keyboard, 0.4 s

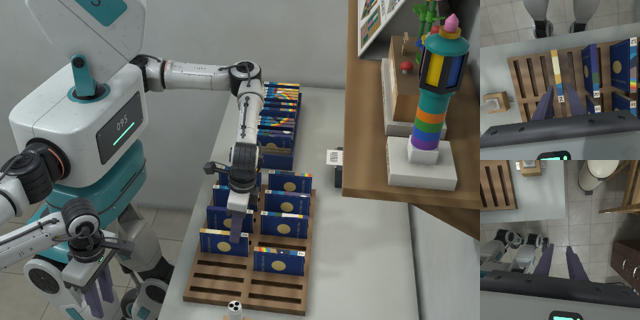R -310 1010 785, 0 100 0, -36 0 -93, 32. L -25 1089 1076, -10 100 2, 16 0 99, 32. Base. Camera 1191, -1 62 79, 100 1 0

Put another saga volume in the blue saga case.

L> f1 x32
